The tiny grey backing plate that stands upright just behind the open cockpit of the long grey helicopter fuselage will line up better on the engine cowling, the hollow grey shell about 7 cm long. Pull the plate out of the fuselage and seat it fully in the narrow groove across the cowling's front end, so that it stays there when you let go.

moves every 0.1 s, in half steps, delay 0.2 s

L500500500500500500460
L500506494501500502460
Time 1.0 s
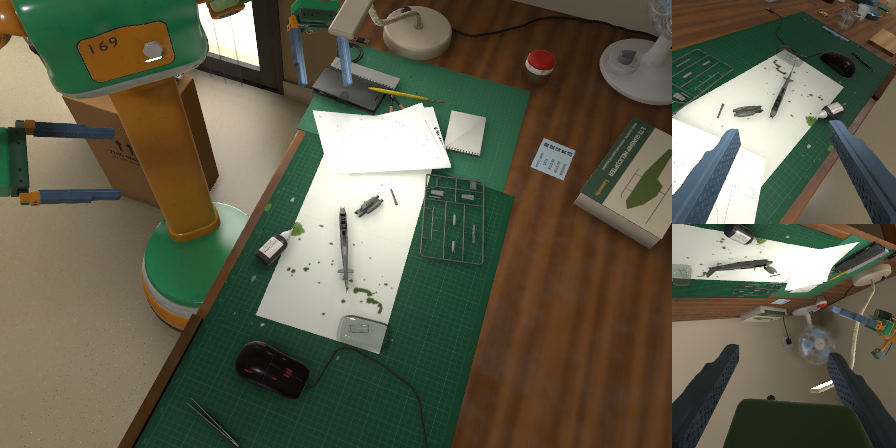C558 R428653369586541532479471593080e348661377 L501676432515551416411469465080e450673488

L499512484504502507460
L500524466510502514460
L501536449516502518500
L502546437521500523500
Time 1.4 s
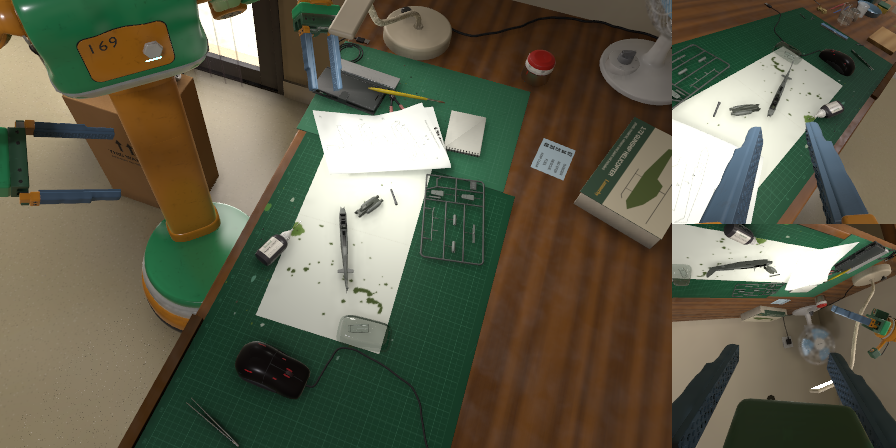C558 R428653369586541532479471593080e348661377 L501679428512555417413466465017e453673489

L502550430526496525500
L502550430528494525500
L503546434530492522500
R499500502 L504544438532488517500
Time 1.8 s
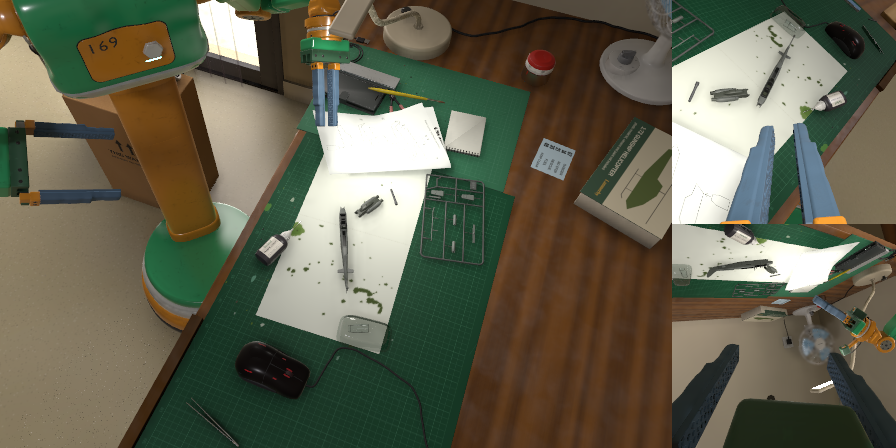C558 R428653369586541531480471594080e348661377 L502689414501570429420457457016e470674487

L504540443534484515500
L505536448533482511500
L507532454531480507500
L508528458530478503500e557488418
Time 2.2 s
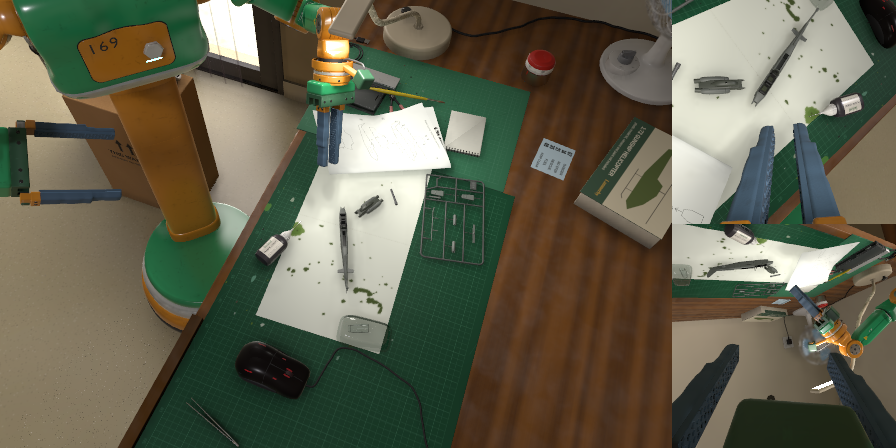C558 R428653369586541531480471594080e348661377 L503699401498585448431461439016e491671475

L509524460531476499500
L510520464529474493500
L509516468526472490500e521484418
L510512470524472489500e517478424
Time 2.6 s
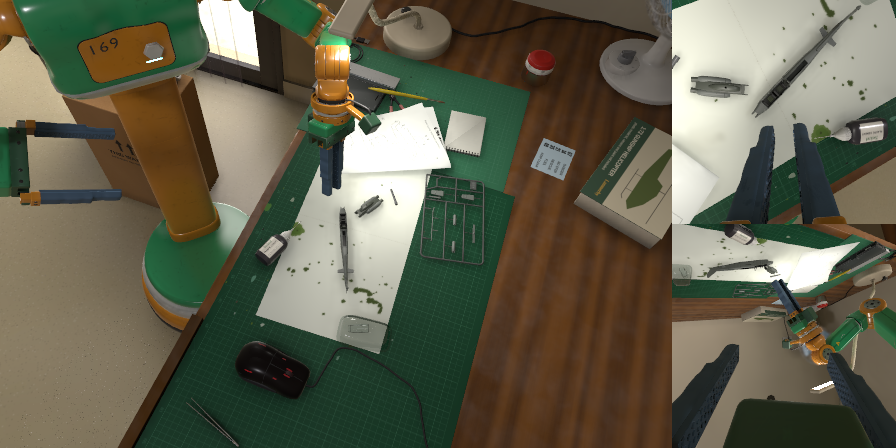C558 R428653369586541531480471594080e348661377 L505704393503594467441475423016e500670461

L511510474521472485500e509480426
L511506476517472480500e502482430
L510502478514472477500e497482436
L511496482511472474500e493480442
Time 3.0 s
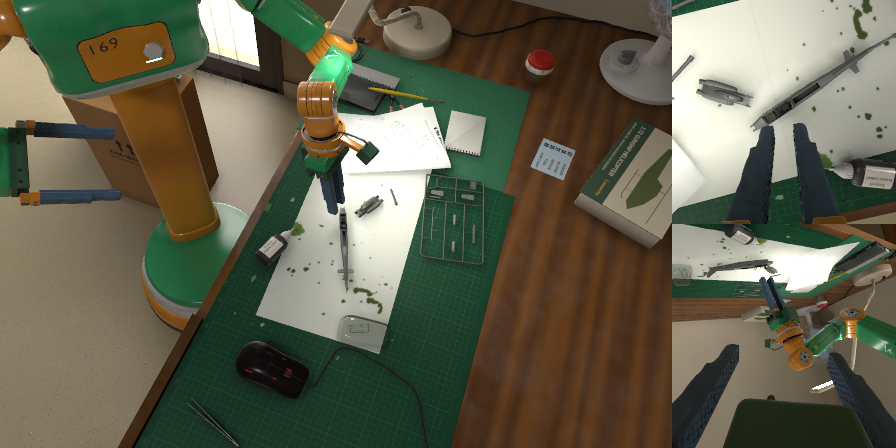C558 R428653369586541531480471594080e348661377 L507707386519597488460497409016e503665441

L512492484508474472500e492480446
L511488488503476470500e492480454
L512486490501476468500e492480459
L510482493497478468500e492478465
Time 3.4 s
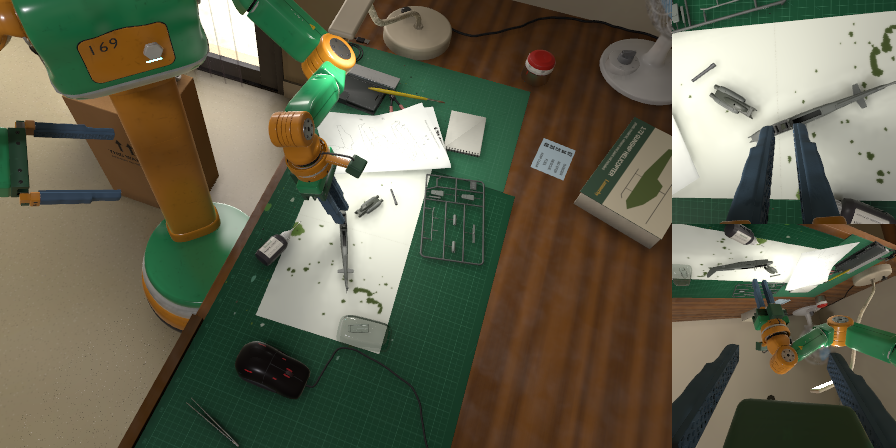C558 R428653369586541531479471593080e348661377 L510706382539592501479510403016e502661429

L509480495494482466500e497470468
L508478498490484467500e500464471
L508478500486486469500e501464475
L507486502488490474500e498472480
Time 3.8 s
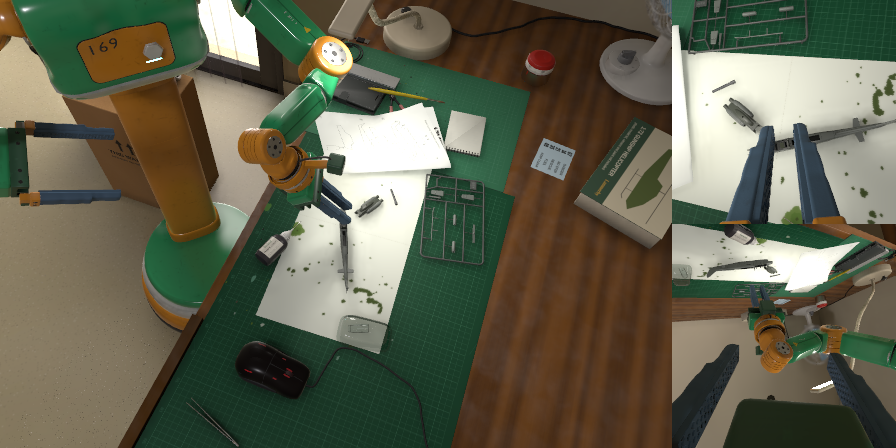C558 R428653369586541532479471593080e348661377 L512702381560580505496509400016e501655422

L506498505490492480500e496488487
L503508503492496488500
L501514502
L499510502499500498500e497500497
